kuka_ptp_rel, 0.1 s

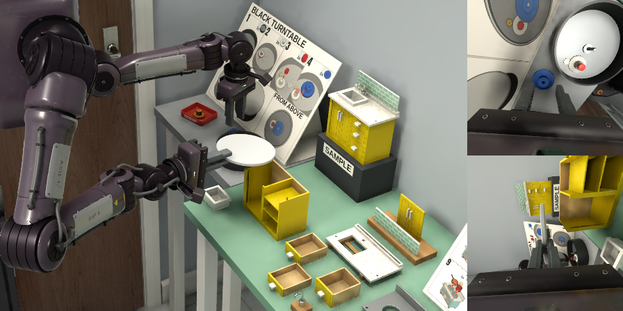R joints -26 36 -37 121 28 1 103, 428 -95 175, 93 34 -11, -11 -4 -99, 7. L joints 25 0 3 71 -10 -96 -50, 576 225 62, -1 -1 -100, -84 -54 1, 38. Torso joints 838. Base. Camera -81 -1435 1154, 30 77 -56, 94 -35 3

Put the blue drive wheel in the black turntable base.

R: GRIP(0.1)
L: PTP_REL {A1 0.04, A2 0.16, A3 -0.09, A4 -1.08, A5 0.02, A6 1.05, A7 0.01}
